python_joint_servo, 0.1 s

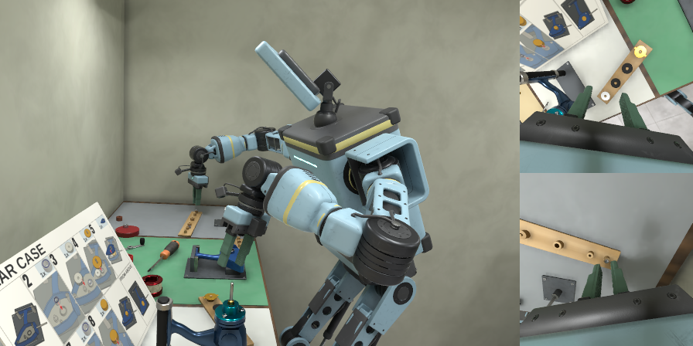R joints 110 90 -99 97 -92 76 -7, 392 -576 61, 1 0 -100, 24 -97 0, 17. L joints 89 61 -56 130 -109 99 4, 444 279 167, 29 2 -96, -81 -53 -25, 50. Torso joints 420. Base. Camera 660 1098 540, -30 -93 -19, -95 30 7
right.servo_j([1.923, 1.563, -1.727, 1.688, -1.602, 1.322, -0.114])
right.gripper.move(0.017)
left.servo_j([1.552, 1.064, -0.985, 2.270, -1.901, 1.728, 0.066])
left.gripper.move(0.050)
torso.move(0.420)
base.move(0.000, 0.000, 0.000)

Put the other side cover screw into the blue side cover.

right.servo_j([1.905, 1.557, -1.736, 1.679, -1.604, 1.294, -0.117])
left.servo_j([1.552, 1.063, -0.985, 2.269, -1.901, 1.729, 0.066])
